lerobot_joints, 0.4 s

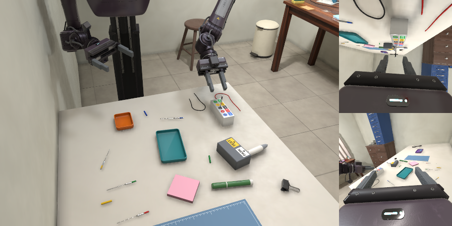R joints -15 2 -6 125 -42 -22 -162, 484 -1 217, 71 70 -11, 69 -72 -9, 110. L joints 24 83 -66 117 18 -37 -100, 535 362 107, 88 9 -47, -10 99 0, 41. Torso joints 739. Base. Camera 1415 78 673, -79 9 -60, 12 99 -1
{"right_j1.pos": -14.7, "right_j2.pos": 1.7, "right_j3.pos": -5.9, "right_j4.pos": 124.8, "right_j5.pos": -41.5, "right_j6.pos": -21.5, "right_j7.pos": -161.5, "right_grip.pos": 100, "left_j1.pos": 24.1, "left_j2.pos": 82.8, "left_j3.pos": -66.3, "left_j4.pos": 116.9, "left_j5.pos": 18.1, "left_j6.pos": -36.7, "left_j7.pos": -100.2, "left_grip.pos": 37, "t1.pos": 738.7, "forward.pos": 0.0, "left.pos": 0.0, "turn_left.pos": 0.0}

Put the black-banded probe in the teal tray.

{"right_j1.pos": -14.7, "right_j2.pos": 1.8, "right_j3.pos": -5.8, "right_j4.pos": 124.7, "right_j5.pos": -41.6, "right_j6.pos": -21.5, "right_j7.pos": -161.5, "right_grip.pos": 100, "left_j1.pos": 24.0, "left_j2.pos": 82.0, "left_j3.pos": -66.4, "left_j4.pos": 116.0, "left_j5.pos": 18.3, "left_j6.pos": -36.4, "left_j7.pos": -100.6, "left_grip.pos": 37, "t1.pos": 738.7, "forward.pos": 0.0, "left.pos": 0.0, "turn_left.pos": 0.0}
